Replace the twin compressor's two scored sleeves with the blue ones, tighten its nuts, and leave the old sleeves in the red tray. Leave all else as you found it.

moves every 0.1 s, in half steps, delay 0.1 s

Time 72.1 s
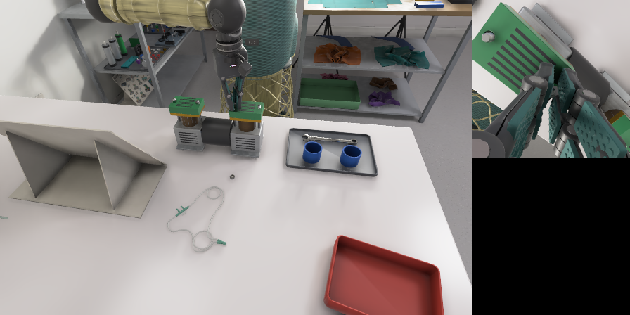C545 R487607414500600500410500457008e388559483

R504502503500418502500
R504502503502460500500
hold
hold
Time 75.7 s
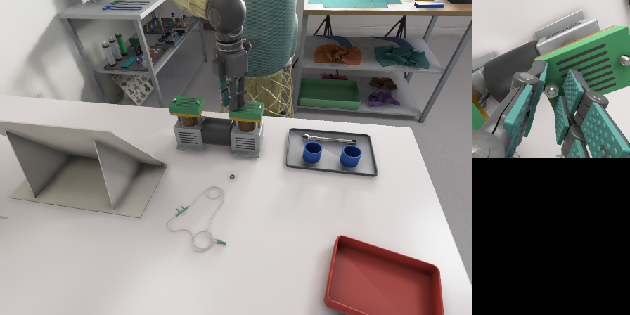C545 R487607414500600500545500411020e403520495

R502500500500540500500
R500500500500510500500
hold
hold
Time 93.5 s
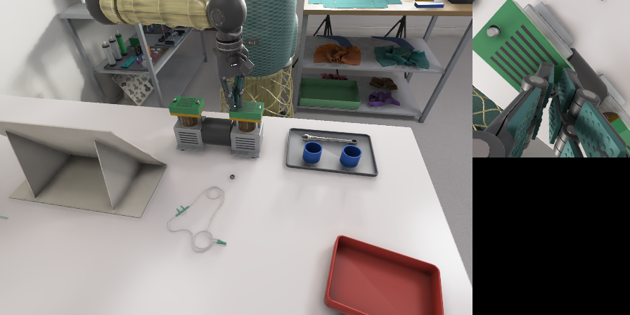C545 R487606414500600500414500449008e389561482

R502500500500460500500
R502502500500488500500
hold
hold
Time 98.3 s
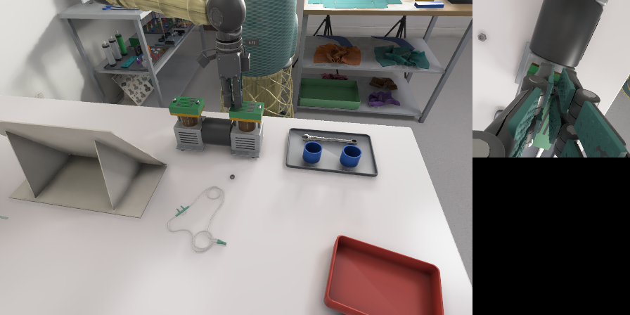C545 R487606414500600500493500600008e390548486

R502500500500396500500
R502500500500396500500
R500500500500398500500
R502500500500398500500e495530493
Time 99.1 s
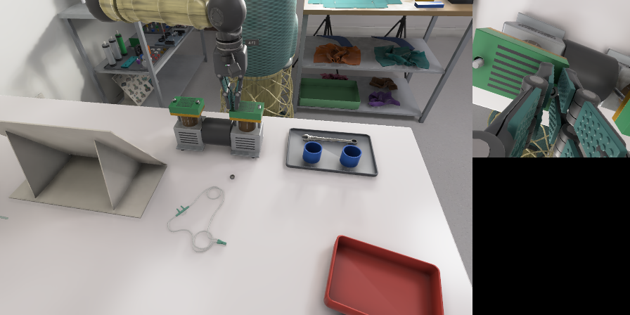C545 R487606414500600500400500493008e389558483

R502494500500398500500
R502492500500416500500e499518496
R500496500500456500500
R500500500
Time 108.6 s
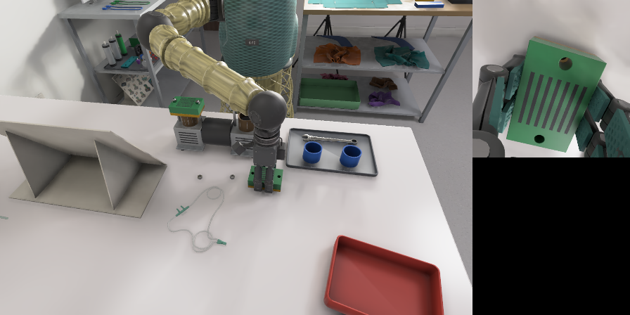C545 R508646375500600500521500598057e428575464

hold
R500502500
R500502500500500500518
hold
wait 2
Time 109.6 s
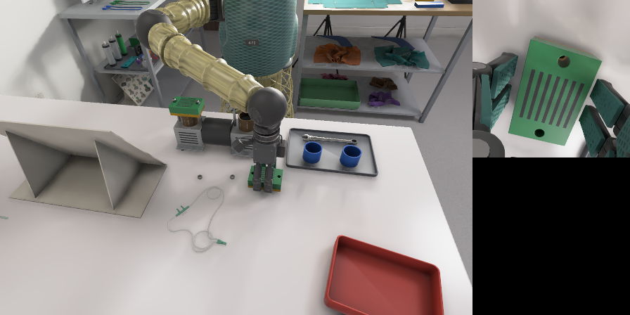C545 R508640375500600500521500598076e428572464

R502414500
R500412502
R499410506500500502500
R494406523501500508500
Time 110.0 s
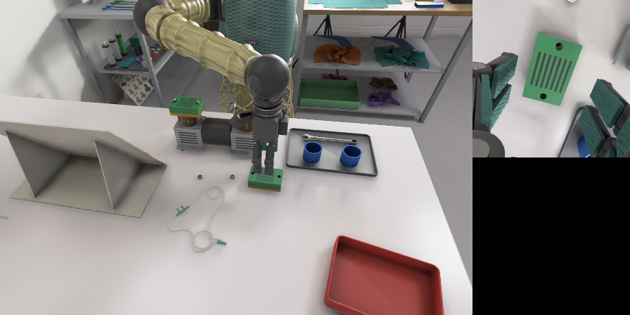C545 R508621375500600500521500598076e429562466

R487402545504500515500
R482412562505500519500
R478430576505500519500
R473460593505498519500
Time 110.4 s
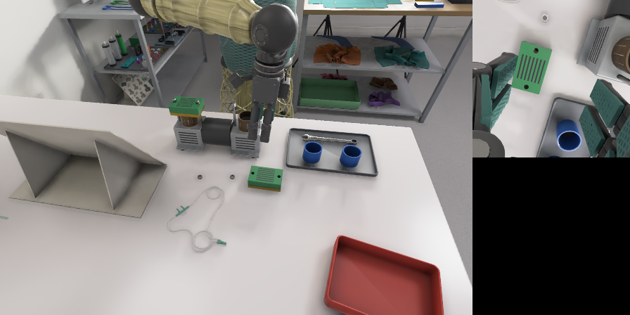C545 R504603388488599502521501598076e425548471

R469486607505498519500
R470504603507500519500e454476525
R476512587505500517500
R486520552
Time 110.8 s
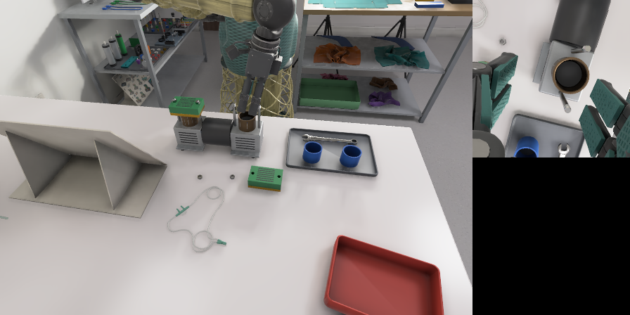C545 R498602409474597504520501598076e415541477

R495522521504500503500
R499518504
hold
hold
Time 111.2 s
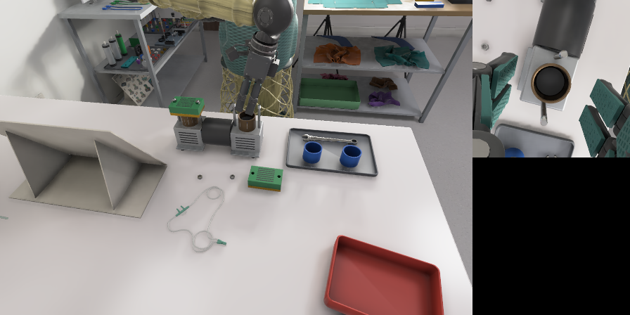C545 R497605411473596505520500598076e414542477

hold
hold
R499536504
R497566506
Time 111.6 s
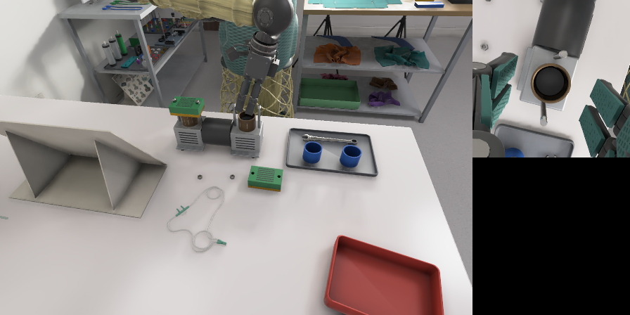C545 R497608412473596505520500598076e413543477

R497564504
R500542500
R500526500
R500522502
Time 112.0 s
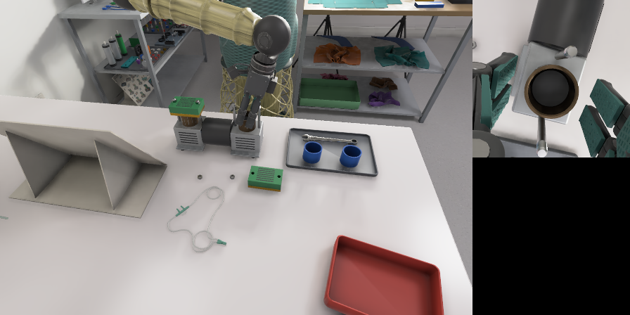C545 R497618412473596505520500598076e413548475

R500520500
R500514500
hold
hold
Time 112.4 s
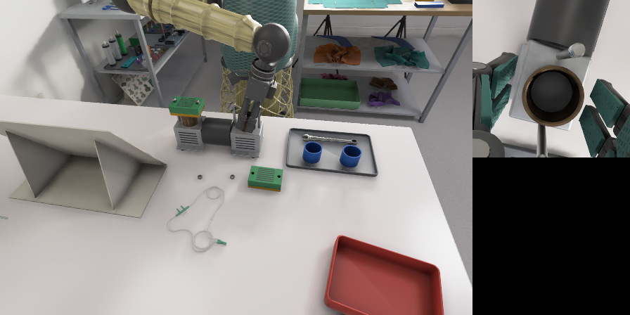C545 R497621412473596505520500598076e412549475

hold
R502500500500500502460
R502500500500500502460
R500500500500500500460
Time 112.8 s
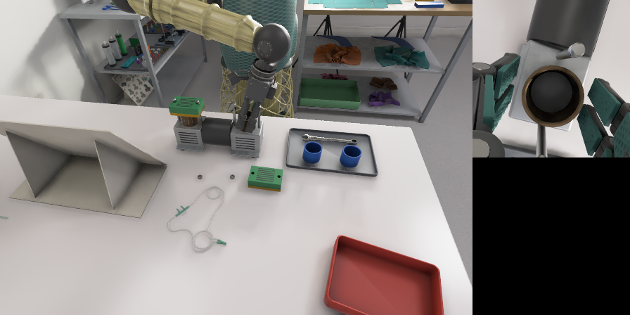C545 R497621412473596505520500598051e413549475

R500500500500500500460
R500500500500500500490
R502500500500500500490
R500494502500500500490
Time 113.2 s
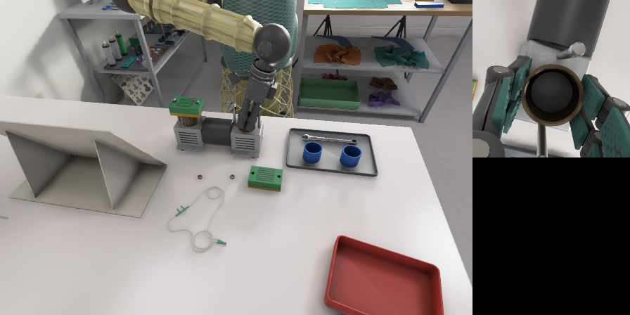C545 R497621412473596505520500598051e413549475

R500484502
R500466500
R502446500
R502428500e502472510
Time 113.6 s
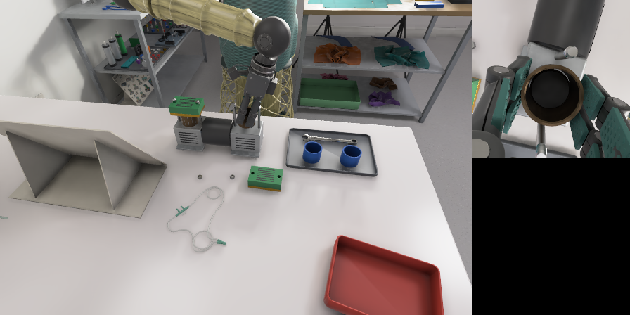C545 R497615412473596505520500598051e413545476

R500418500e504470511
R500428500e508462515
R500446500e513452518
R502466500e514456516
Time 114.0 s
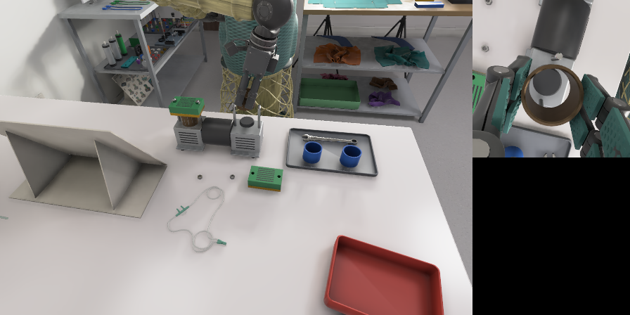C545 R497600412473596505520500598051e415537479

R502486500e507478509
R500498500e502494502
hold
hold
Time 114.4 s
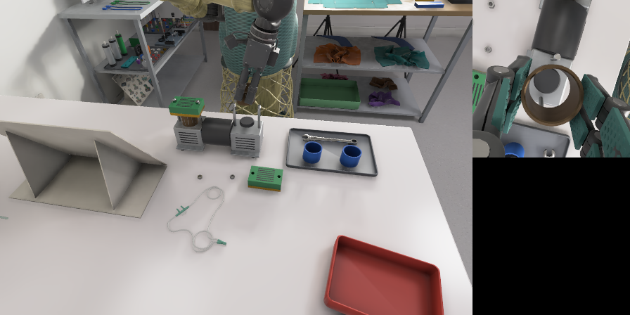C545 R497598412473596505520500598051e416534480

R500500502 B502500504
B507500516
B515500531
R507502497 B522501545
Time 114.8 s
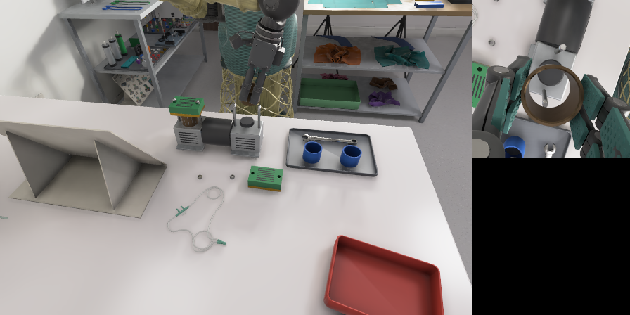C545 R505598409473596504515500599051e421534473

B527501557
B532502564
R502498500 B534502569
B534502569
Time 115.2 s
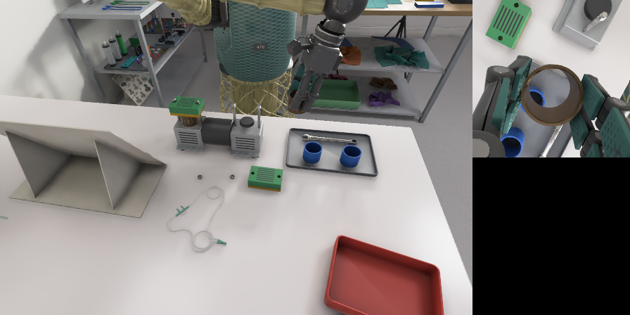C545 R541598397472596499496500600051e446534444

B532502564
B528502557
B523501544
R498498502 B516501529
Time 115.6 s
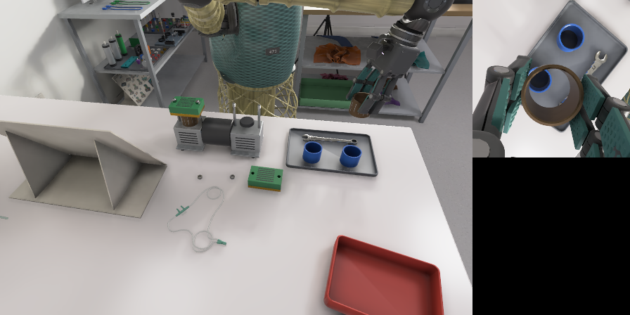C545 R575598393472596494479500598051e473534423

B507500515
R494498501
hold
hold
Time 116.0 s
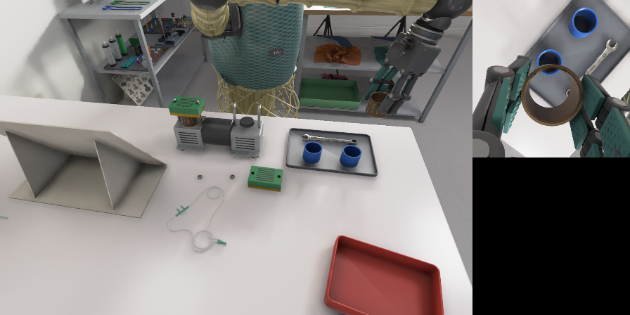C545 R579598393473596493476500597051e477534420

hold
R502498502
hold
hold
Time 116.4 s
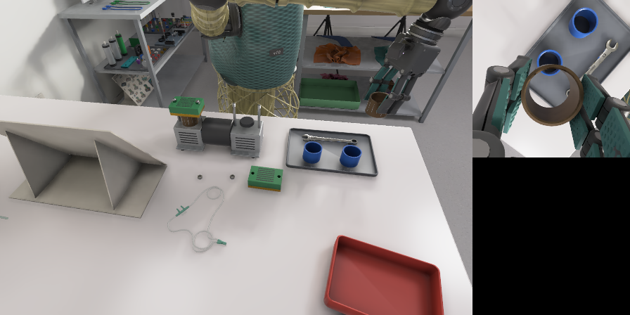C545 R579598393473596493477500597051e477534420

R487516453500484500500
R472530405500466500500
R464540383500460500500
R465540385498460500500
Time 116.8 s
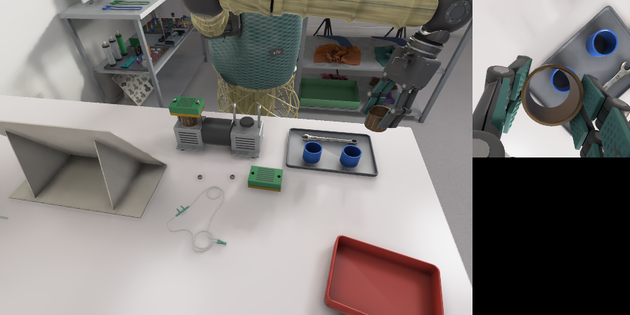C545 R574604376475596489458499591051e474540418

R469534390498460500500
R467536390498460500500
R463538385498462500500
R465538387498462500500
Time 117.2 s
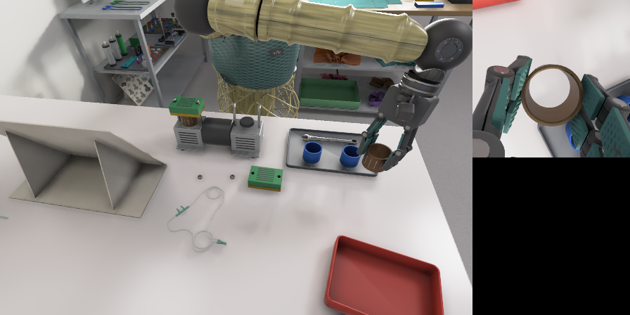C545 R567612352479596483433499575051e471548414

R467536388498460500500
R469536390496460499500
R468536392496460499500
R469534398498464500500
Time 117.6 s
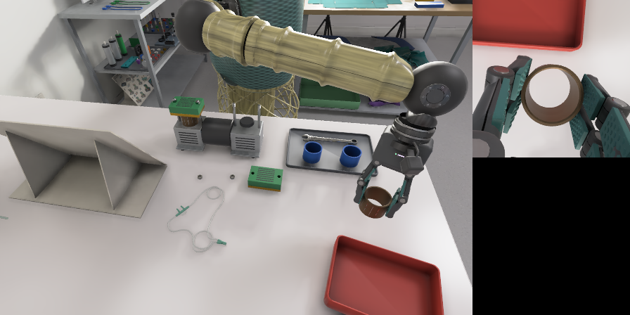C545 R560620328486596477414500552051e471557411

R477526426498474500500
R487514453496484499500
R493504479496490499500
hold
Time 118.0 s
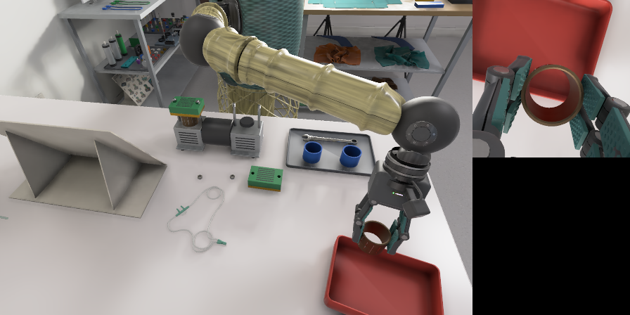C545 R557624316490596475408500539051e472562410

hold
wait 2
R502498500
hold
R502498500
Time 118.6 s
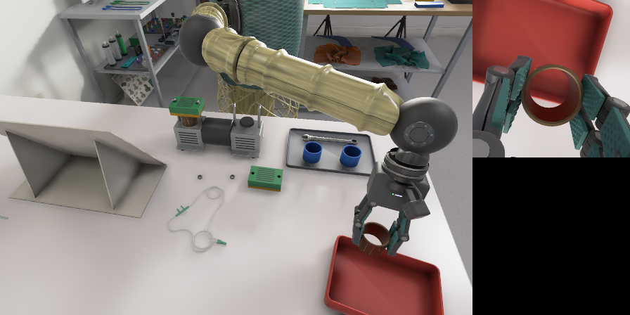C545 R557624316490596474408500538051e472562410

hold
hold
R485506463
R471516429
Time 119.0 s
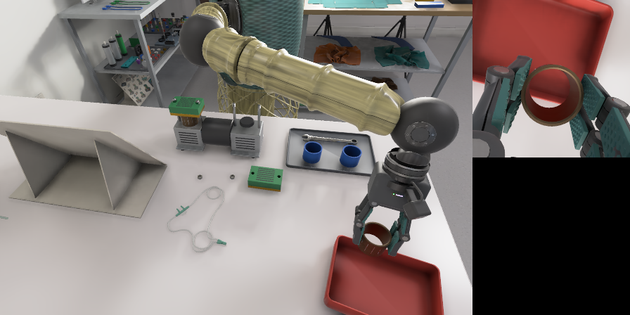C545 R556624313490596474408500538051e473563410

R465524414
R466524420
R479528452
R494536485
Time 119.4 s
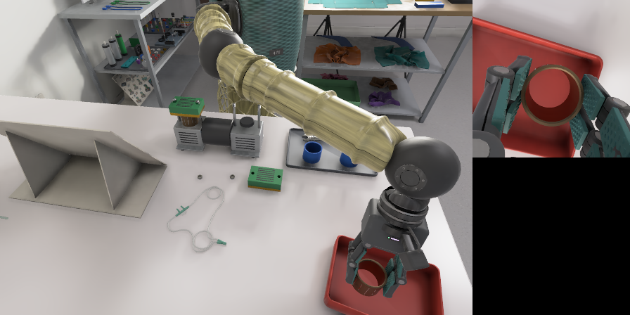C545 R549630298490596475408500539051e483572409

R498540500
R500536500
R500532500
R500528502
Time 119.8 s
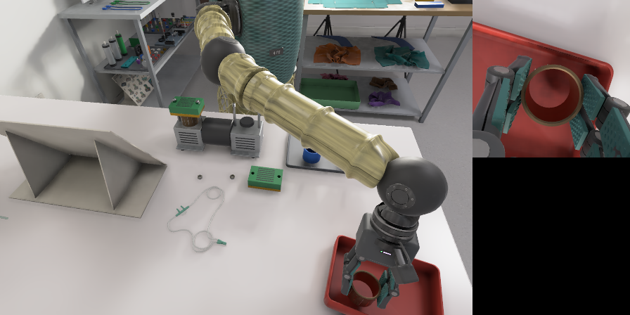C545 R549638297490596474408500538051e483576408

R500520502
R500512500
hold
hold
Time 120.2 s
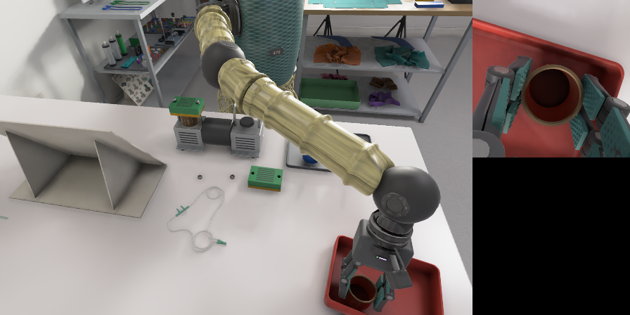C545 R549642297490596474408500539051e482577408

hold
R500500500
R500502500500500500512
hold
hold
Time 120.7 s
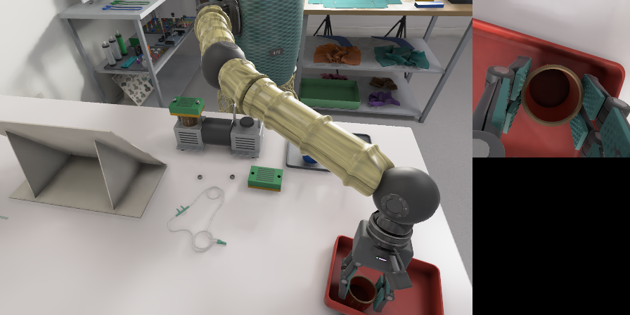C545 R549642297490596474408501538055e482578408

hold
R500496502
R500472502
R503448505500502500517
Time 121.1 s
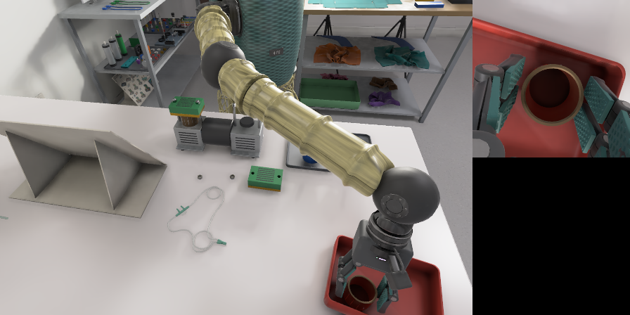C545 R549641297490596474408500539063e482576408

R521440523502504500500
R539452549504506499500
R558468572504508499500
R567480587507512497500
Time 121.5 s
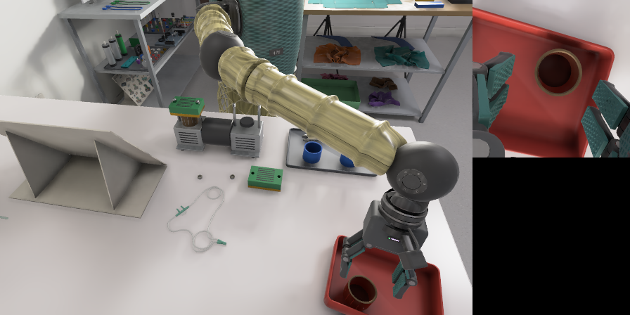C545 R555630304490597476409501542080e481569409

R576486595509512497500
R578488597509512497500
R578488597509512495500
R576486597509512495500
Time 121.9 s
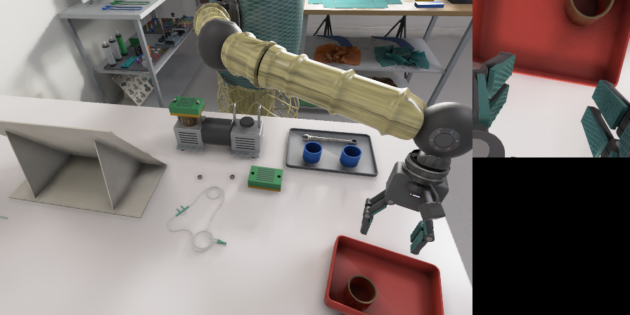C545 R571627325490598481413500550080e483564410

R576488597509512495500
R578488597509514495500
R578488597507514495500
R578486597507512495500
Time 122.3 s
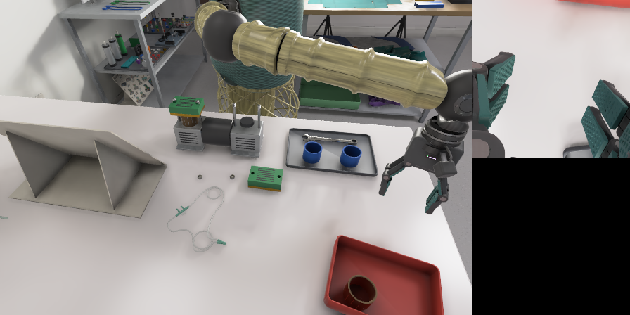C545 R587624346491599487419500558080e488560412

R576486597507512495500
R578488597509512495500e537498510
R578488597509512493500
R576488595507512495500
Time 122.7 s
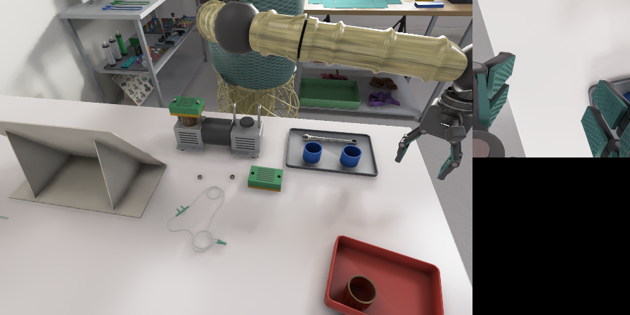C545 R604621367494600493424500565080e496558414

R576486597507512495500
R576488597507512495500
R573488592505512493500
R568488583505510493500
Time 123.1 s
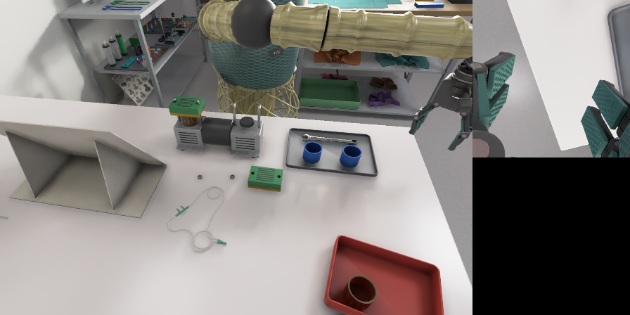C545 R621618388497600497431500572080e506556418

R551490565505508495500
R532494539
R514496516502502498500
hold
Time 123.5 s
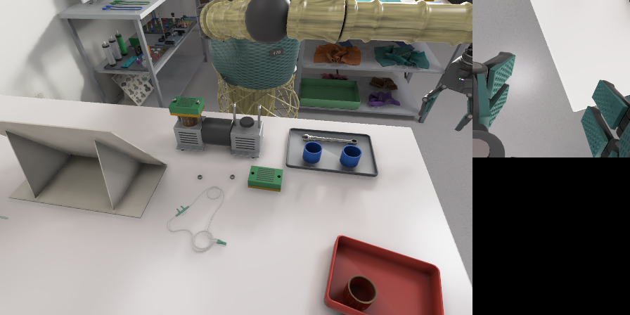C545 R630616400500600500435500576080e511555420

hold
hold
hold
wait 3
B498500496
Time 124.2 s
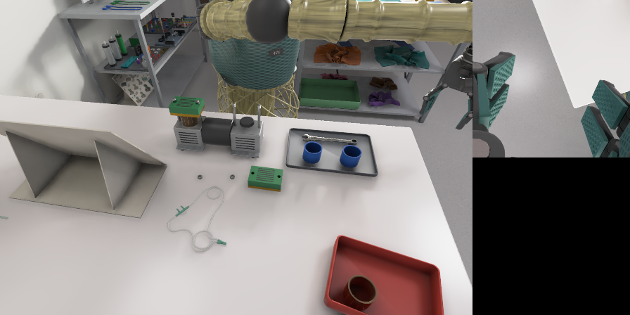C545 R630616400500600500435500576080e511555420

B493500485
R498498502 B485500470
R494496501 B477501455
B471502441
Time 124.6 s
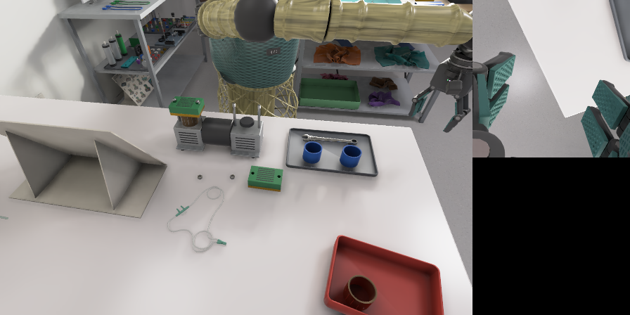C545 R614617397500600500441500581080e497555427

R496498499 B467502434
R498500500500502500500 B465502432
B464502432
B467502437
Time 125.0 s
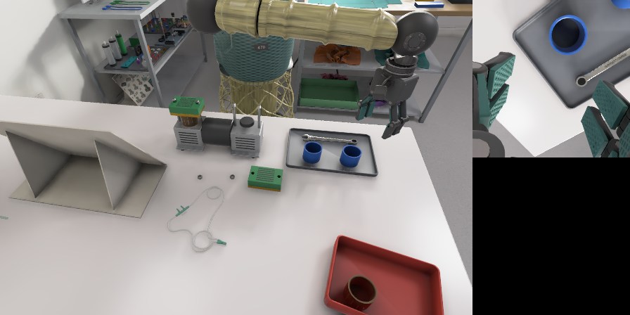C545 R574616395500600500460500591080e465555448

B471502445
B477501457
R504500501 B485501473
B493500488
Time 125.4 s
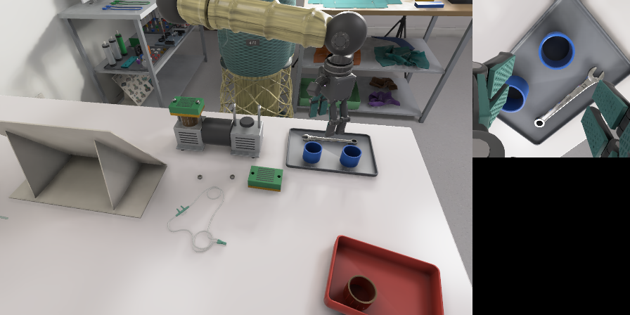C545 R547616399500600500472500596080e447555465

R504502499
hold
R502500500
hold
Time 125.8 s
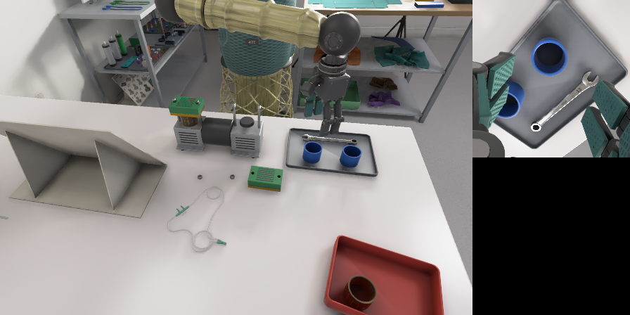C545 R547616399500600500473500596080e447555466

R500500500500498500500
hold
hold
R496522497500500500492
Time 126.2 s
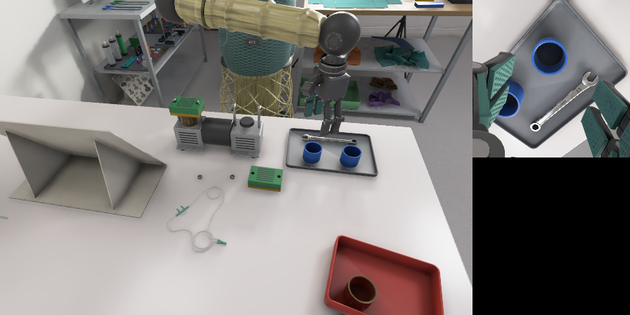C545 R547616399500600500472500596080e447555466

R493546495500502500500
R491556493
R493552493
R493552495
